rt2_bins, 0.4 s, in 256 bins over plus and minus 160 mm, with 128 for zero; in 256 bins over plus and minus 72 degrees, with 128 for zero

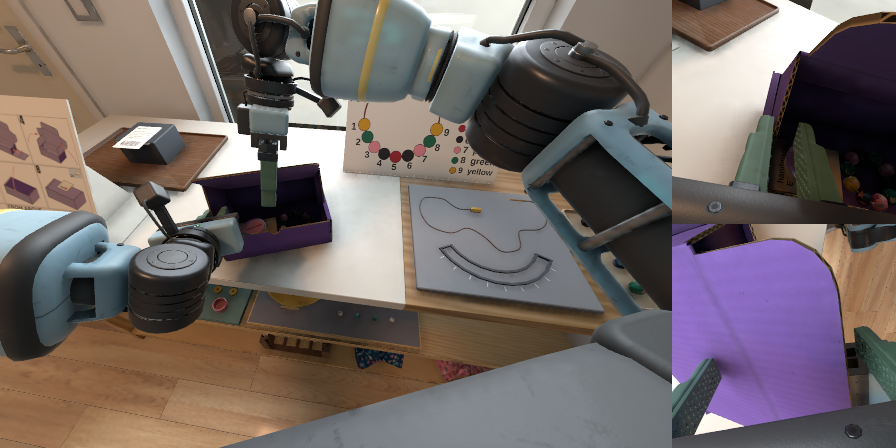R 543 21 996, -22 21 -95, -97 4 24, 108. L 548 131 934, 91 1 -42, 2 -100 2, 18. Base. Head -13 49. Camera 206 -17 1259, 64 -14 -76, -22 -98 0

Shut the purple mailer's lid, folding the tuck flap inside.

0 124 128 123 128 126 129 5 113 154 138 128 131 125 214 128 128 128 128 128
